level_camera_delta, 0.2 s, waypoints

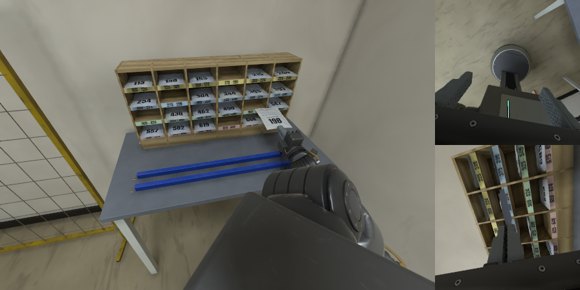R 263 420 624, -18 -10 98, -2 99 10, 3. L -274 112 -47, 0 100 0, 55 0 83, 110. Base. Head -57 39. Camera 1401, 0 63 78, 100 0 0

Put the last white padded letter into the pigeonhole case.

R456465511505499500497 L500500500 B500500500
